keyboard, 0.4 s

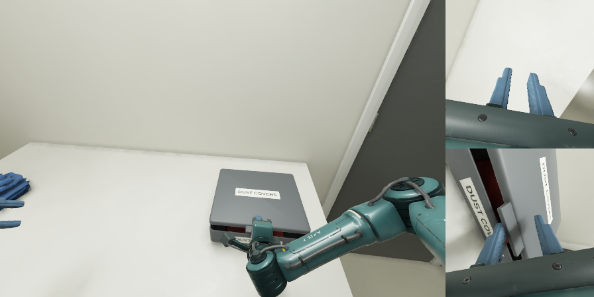R 103 523 348, 10 55 83, 8 -83 54, 42. L -388 304 230, 31 75 58, 17 56 -81, 24. Base. Head -11 34. Camera 1448, 0 57 82, 100 0 0

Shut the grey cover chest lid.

R> f8 s2 x1
